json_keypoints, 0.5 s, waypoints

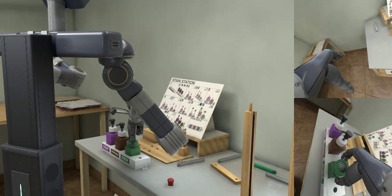R 429 -76 102, 0 -1 -100, 86 50 -1, 63, tips 15 7 124, 24 85 125, 6 86 126, -10 41 58, -22 41 52. L 542 458 329, 0 0 -100, -100 0 0, 96, tips 15 12 123, 21 -106 124, 4 -106 125, -13 -107 122, -28 -104 102. Base. Camera -867 -786 564, 89 43 -17, 44 -90 0
{"right": {"points": [429.7, -74.9, 221.5, 393.2, -96.7, 101.8, 465.3, -54.7, 101.3], "thumb": [14.8, 7.0, 124.4], "index": [23.9, 85.3, 125.4], "middle": [6.0, 85.5, 125.6], "ring": [-9.6, 40.5, 58.3], "little": [-21.8, 40.6, 52.4]}, "left": {"points": [542.0, 457.8, 448.6, 484.2, 457.6, 328.5, 600.2, 457.6, 328.7], "thumb": [15.1, 12.0, 123.1], "index": [21.1, -105.7, 124.2], "middle": [4.0, -106.2, 125.3], "ring": [-12.5, -106.9, 121.5], "little": [-28.1, -104.4, 102.2]}, "base": [0.0, 0.0, 0.000]}

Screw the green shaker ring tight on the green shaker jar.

{"right": {"points": [429.3, -76.3, 221.5, 428.1, -118.4, 101.6, 430.3, -34.7, 101.4], "thumb": [15.0, 7.7, 124.4], "index": [23.9, 86.2, 125.3], "middle": [6.2, 86.8, 125.6], "ring": [-9.6, 40.3, 63.3], "little": [-20.5, 38.0, 57.6]}, "left": {"points": [542.5, 457.8, 448.6, 484.5, 457.6, 328.6, 600.5, 457.6, 328.7]}}
